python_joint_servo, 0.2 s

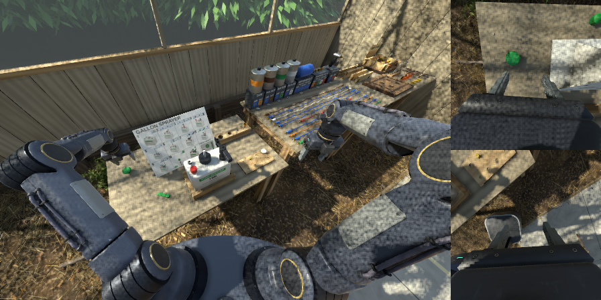R joints -5 15 -20 93 -15 68 -10, 445 -345 310, 0 0 -100, 0 -100 0, 72. L joints 37 44 8 67 -27 48 5, 551 548 138, 18 9 -98, 44 -90 0, 70. Torso joints 507. Base. Head 0 49. Camera 64 14 799, 65 -1 -76, 0 -100 1
right.servo_j([-0.082, 0.255, -0.355, 1.625, -0.259, 1.187, -0.177])
right.gripper.move(0.072)
left.servo_j([0.654, 0.767, 0.134, 1.166, -0.474, 0.844, 0.095])
left.gripper.move(0.070)
torso.move(0.507)
base.move(0.000, 0.000, 0.000)
head.move(0.000, 0.851)

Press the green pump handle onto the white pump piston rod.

left.servo_j([0.692, 0.889, 0.118, 1.046, -0.464, 0.815, 0.084])
